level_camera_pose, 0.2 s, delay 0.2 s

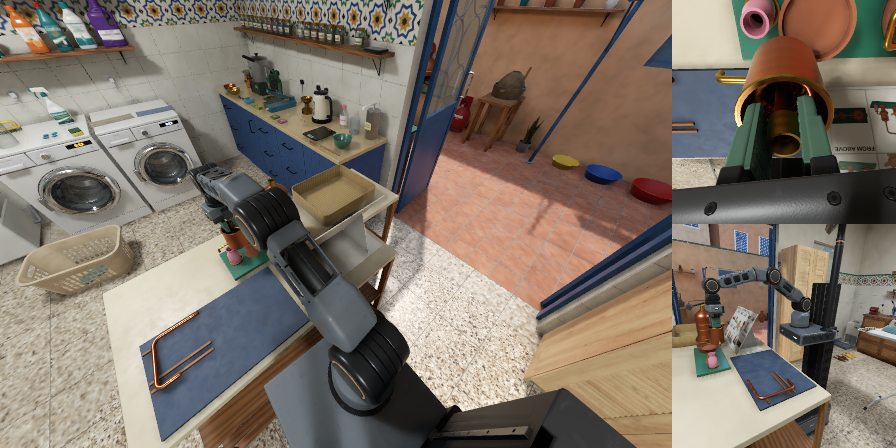R -365 555 535, 1 100 -2, 64 1 77, 24. Base. Camera 1613, 0 72 70, 100 0 0
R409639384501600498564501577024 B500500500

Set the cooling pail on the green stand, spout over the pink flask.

R410641397500600500565500576000
